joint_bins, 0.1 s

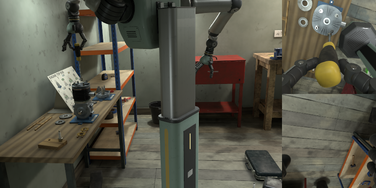R joints 84 137 -120 105 -45 7 6, 94 -634 202, 26 5 -96, 62 76 21, 117, tips 0 -68 145, 23 67 147, 0 67 147, -23 67 147. L joints 133 18 -129 104 -57 33 -143, 520 100 463, 1 -1 -100, -71 -71 0, 24, tips 0 21 144, 23 -78 145, 0 -21 146, -23 -78 145. Torso joints 920. Base. Camera -784 1033 596, 64 -72 -27, -76 -65 -5

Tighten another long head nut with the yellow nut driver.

128 128 128 128 128 128 128 238 128 128 128 128 128 128 128 128 128 128 128 128 128 128 128 128 128 128 128 18 128 128 128 128 128 128 128 128 128 128 128 128 128 128 128 128
